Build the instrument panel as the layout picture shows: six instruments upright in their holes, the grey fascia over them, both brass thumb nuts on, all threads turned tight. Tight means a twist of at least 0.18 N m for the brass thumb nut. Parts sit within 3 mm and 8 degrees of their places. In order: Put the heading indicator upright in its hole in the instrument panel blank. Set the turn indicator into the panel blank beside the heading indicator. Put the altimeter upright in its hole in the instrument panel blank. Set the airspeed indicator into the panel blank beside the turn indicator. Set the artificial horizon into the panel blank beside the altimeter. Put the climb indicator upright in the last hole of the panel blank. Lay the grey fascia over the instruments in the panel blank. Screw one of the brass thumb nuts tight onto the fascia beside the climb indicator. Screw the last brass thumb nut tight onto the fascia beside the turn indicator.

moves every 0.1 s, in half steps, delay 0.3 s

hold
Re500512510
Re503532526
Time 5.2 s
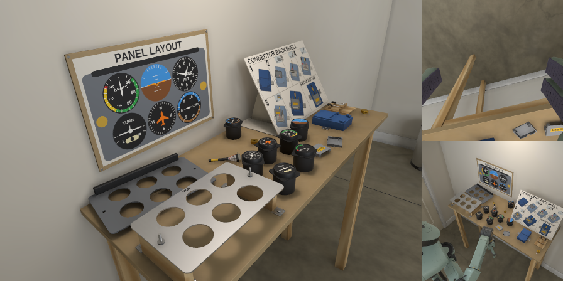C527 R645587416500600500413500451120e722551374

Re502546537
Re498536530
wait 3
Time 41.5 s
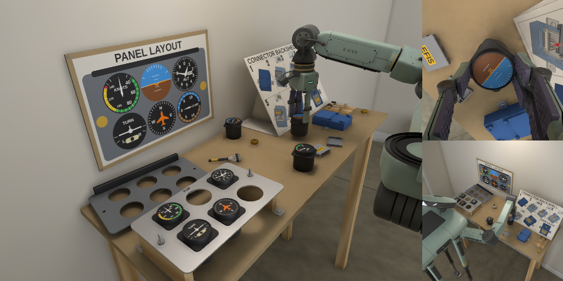C527 R566587470500600500470500595054e636554420

R429454414501472497500e463484515
R420480403499468498500e464484512
R414496399498464501500
R411500396498464501500
R411502396498464501500
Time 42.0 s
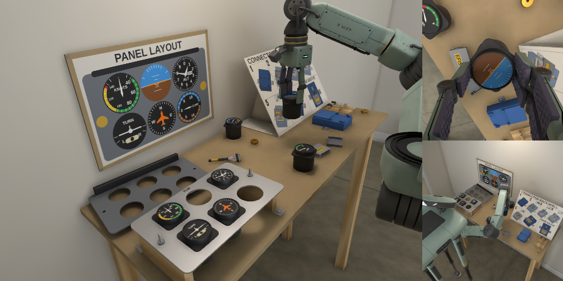C527 R552570453500600501452500587054e627549424

R410500394498464501500
R410500394498464501500
R411500396500464500500e413488520
R411500396500464500500
R411502396499464503500
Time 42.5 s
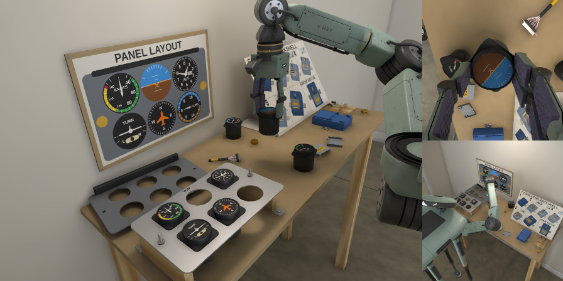C527 R531570429500600500428500570054e615546428

R411500396499464503500
R414500399498466501500
R411500396498464501500e373502495
R412500397498464501500e370510487
R420504407498468501500
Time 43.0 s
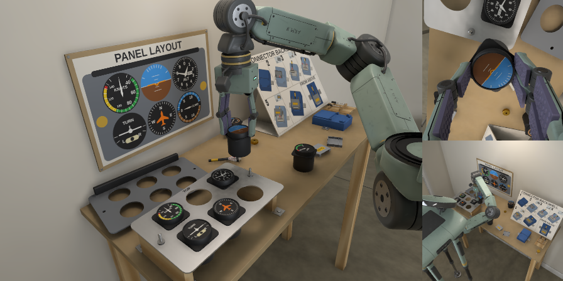C527 R508570401500600501410500543054e590541430

R433506419501474502500
R452518444501482502500
R472538468499488503500
R487540488
R497522497
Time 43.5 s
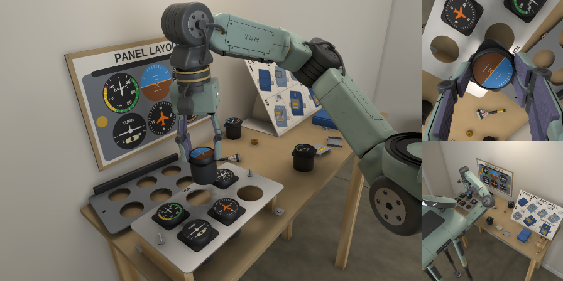C527 R487572376501600501401501515054e557540423

R500504500500500500500
hold
hold
hold
R500514500
R500530500
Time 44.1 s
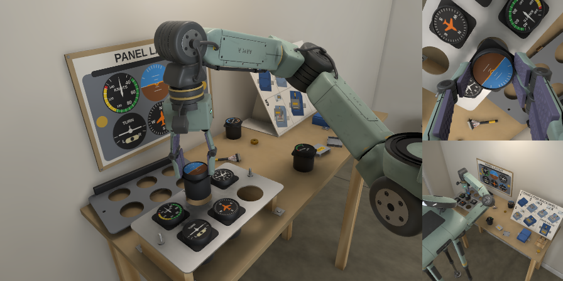C527 R485577374500600500401500512054e555543424

R500548500
R500556500
R501558502
R501546502
R500526500
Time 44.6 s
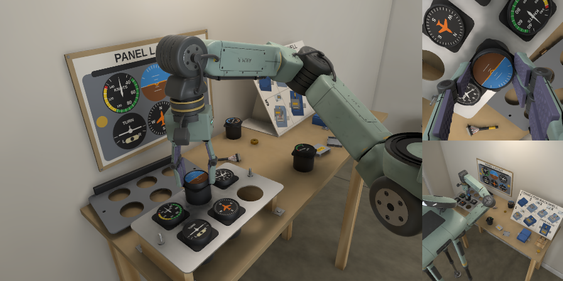C527 R485584374500600500401500512054e555545426

hold
hold
R500504500500500500511
hold
hold
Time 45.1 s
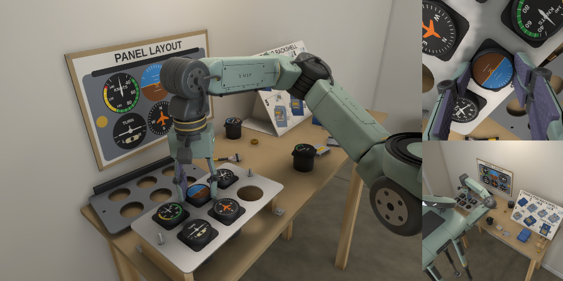C527 R485592374500600500401500512054e555549428

hold
R501484502
R500456504
R503444518500498500500
R511460543500492500500
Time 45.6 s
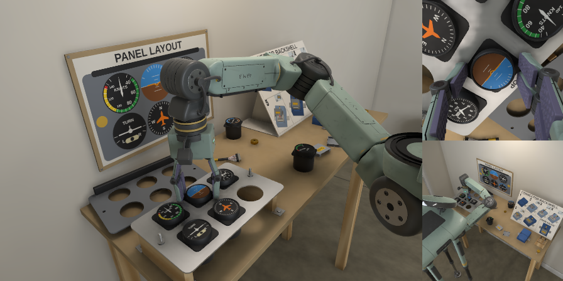C527 R485592374500600500401500512065e555549428

R519480581500488500500
R526492613500484500500
R531498632500482500500
R532500638500482500500
R532502640501482497500e569510517
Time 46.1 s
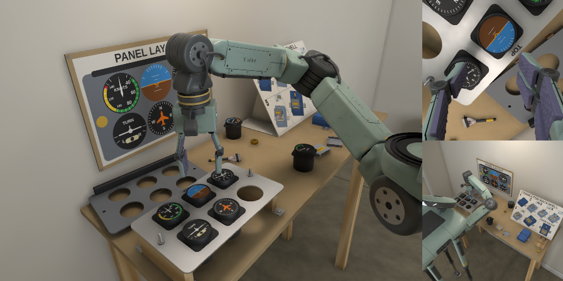C527 R489583390499600500400499504065e564550432

R531500636502480499500e566496508
R532500638502480499500e556498506
R532500638502480499500e548494500
R533502642502480499500e537498500
R533498642502480499500e520506503
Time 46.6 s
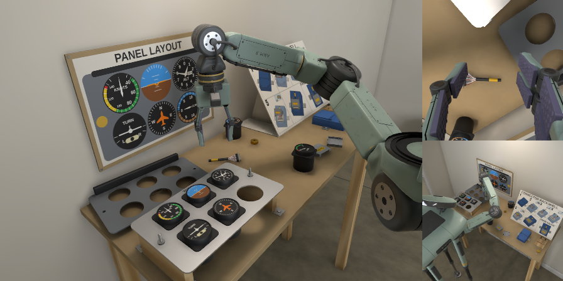C527 R496582423499600499401499488065e578554436

R533500642502480499500
R529500637503482501500
R527506627503482501500
R524516609502484499500
R517534579502488499500
